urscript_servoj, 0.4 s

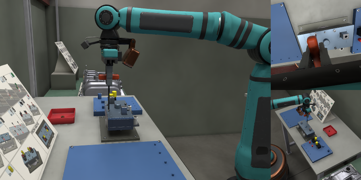R joints 2 -5 92 0 93 160, 603 -21 1084, 0 -1 -100, 31 -95 1, 17. Camera 450 753 1241, 7 -97 -23, -100 -8 3
servoj([0.0360, -0.0850, 1.6036, -0.0054, 1.6202, 2.7928])
rq_move(215)

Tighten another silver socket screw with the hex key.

servoj([0.0389, -0.0840, 1.5917, 0.0010, 1.6305, 2.5451])
rq_move(255)
